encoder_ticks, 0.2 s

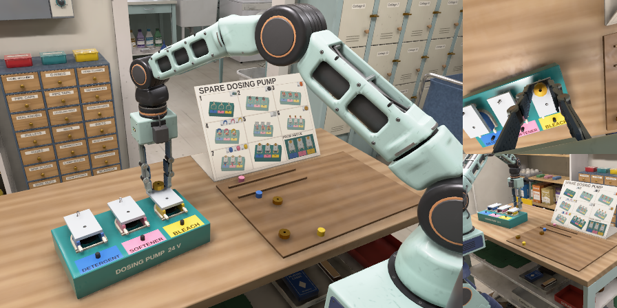R joints -24 52 3 64 -2 64 24, 601 278 120, 0 0 -100, 5 -100 0, 38. Torso joints 344. Base. Camera -208 512 635, 78 -43 -46, -47 -88 3
1770,2643,2079,2772,2024,2777,2322,38,344,0,0,2048

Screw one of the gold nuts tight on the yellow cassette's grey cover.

1804,2646,2144,2771,1965,2781,2040,38,344,0,0,2048
